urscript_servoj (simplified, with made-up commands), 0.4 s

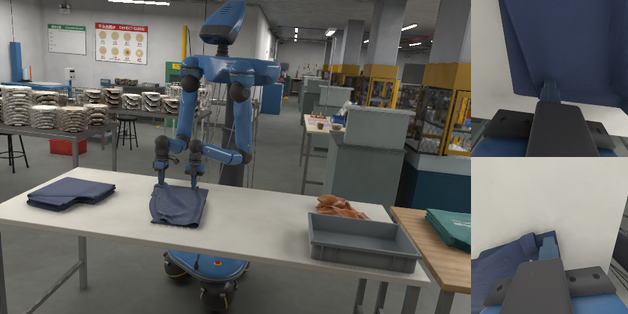R joints -33 10 99 0 -109 86, 423 12 20, 0 0 -100, -79 -61 0, 0. L joints -11 -16 126 0 -111 48, 325 170 23, 0 0 -100, 61 -79 0, 0. Torso joints 665. Base. Camera 1501 1622 687, -69 -68 -25, -71 70 8
right: servoj([-0.5831, 0.1719, 1.7228, 0.0035, -1.8942, 1.4983])
right: rq_move(255)
left: servoj([-0.1847, -0.2707, 2.1998, -0.0019, -1.9311, 0.8398])
left: rq_move(255)
set_torso([0.665])
set_base([0.000, 0.000, 0.0000])

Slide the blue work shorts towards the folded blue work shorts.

right: servoj([-0.5829, 0.1712, 1.7182, 0.0035, -1.8889, 1.4981])
right: rq_move(251)
left: servoj([-0.1662, -0.2942, 2.2145, -0.0019, -1.9222, 0.8215])
